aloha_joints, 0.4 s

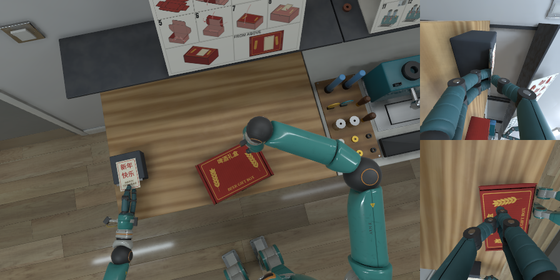R joints 117 52 -82 73 -77 92 46, 589 -156 188, -1 0 -100, -100 -1 1, 0, tips 0 16 142, 12 19 157, -12 19 157. L joints 63 81 -74 96 -86 -26 -9, 641 309 78, 88 -45 -14, 13 -4 99, 0, tips 0 9 145, 12 -6 146, -12 -5 147. Torso joints 425. Base. Camera 496 38 1193, 16 -8 -98, -43 -90 0
[1.094, 1.411, -1.286, 1.670, -1.505, -0.461, -0.166, 0.00, 0.000, 0.009, 0.145, 0.012, -0.006, 0.146, -0.012, -0.005, 0.147, 2.034, 0.910, -1.425, 1.277, -1.338, 1.609, 0.797, 0.00, 0.000, 0.016, 0.142, 0.012, 0.019, 0.157, -0.012, 0.019, 0.157, 0.425, 0.000, 0.000, 0.000]

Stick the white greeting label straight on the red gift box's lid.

[1.090, 1.421, -1.284, 1.686, -1.494, -0.463, -0.176, 0.00, 0.000, -0.003, 0.139, 0.012, 0.003, 0.142, -0.012, 0.003, 0.142, 2.034, 0.911, -1.425, 1.279, -1.338, 1.609, 0.798, 0.00, 0.000, 0.034, 0.126, 0.012, 0.014, 0.157, -0.012, 0.013, 0.157, 0.425, 0.000, 0.000, 0.000]
